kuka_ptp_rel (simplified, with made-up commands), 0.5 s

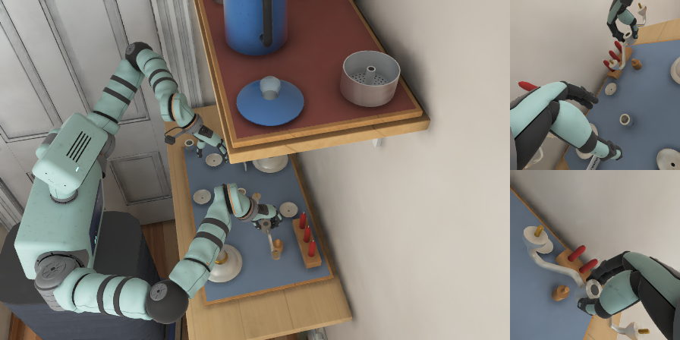R joints 112 49 -79 92 98 -84 86, 610 -47 168, 1 0 -100, 98 18 0, 23, tips 13 21 104, 20 56 105, 5 57 105. L joints 129 84 -86 127 114 -83 86, 467 165 233, 0 0 -100, -97 23 0, 70, tips 12 2 105, 20 -80 106, 6 -81 105. Torso joints 167. Base. Camera 571 -737 1273, 1 63 -78, 100 -5 -3

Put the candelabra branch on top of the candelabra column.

R: PTP_REL {A1 9.41, A2 10.82, A3 2.47, A4 16.07, A5 13.37, A6 -8.05, A7 7.07}
R: GRIP(8.1)
L: PTP_REL {A1 -0.04, A2 -0.05, A3 -0.01, A4 -0.08, A5 -0.02, A6 0.02, A7 -0.04}
L: GRIP(69.6)
